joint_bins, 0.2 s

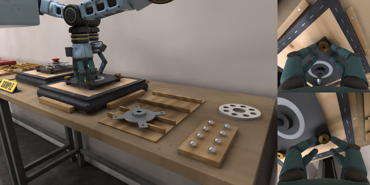R joints 79 38 -109 137 64 -79 -145, 260 -89 86, 1 0 -100, -38 -93 -1, 34, tips 18 -25 131, 19 25 131, -19 24 131, -19 -24 131. L joints 83 22 -104 100 -99 75 42, 413 31 86, -1 0 -100, 79 -62 0, 33, tips 19 25 131, 19 -25 131, -19 -24 131, -19 24 131. Torso joints 740. Base. Camera -182 -669 255, 76 58 -30, 60 -80 -3

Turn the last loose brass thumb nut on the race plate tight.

128 126 129 127 129 128 142 37 128 137 128 128 118 128 128 119 128 128 136 128 129 129 127 130 126 127 116 36 128 119 128 128 137 128 128 137 128 128 119 128 128 128 128 128
